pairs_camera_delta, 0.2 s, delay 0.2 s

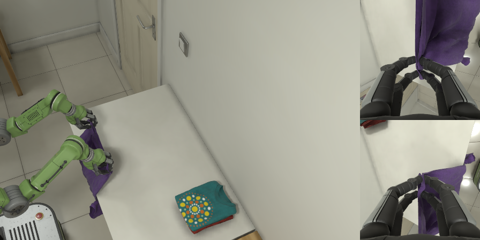R -313 202 1720, 39 38 84, -82 57 12, 0, tips 20 -1 145, 18 11 150, -18 6 148, -18 -9 148. L -422 16 1856, 38 39 84, -82 57 11, 0, tips 18 2 147, 18 -14 146, -18 -8 148, -18 7 148. Base. Camera 1658, 5 -61 -79

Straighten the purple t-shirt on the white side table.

R: position x=+1 y=+1 z=+1 rotation rx=-0.3 ry=-0.1 rz=+0.1 thumb thumb_x=-2 thumb_y=+26 thumb_z=-17 index index_x=+0 index_y=-48 index_z=-36 middle middle_x=+0 middle_y=-44 middle_z=-35 ring ring_x=+0 ring_y=+42 ring_z=-31 | L: position x=+0 y=+0 z=+2 rotation rx=+0.0 ry=-0.1 rz=+0.2 thumb thumb_x=+1 thumb_y=-29 thumb_z=-20 index index_x=+0 index_y=+42 index_z=-27 middle middle_x=+0 middle_y=+45 middle_z=-34 ring ring_x=+0 ring_y=-45 ring_z=-35 | base forward=+100 left=+1 turn_left=+0.2
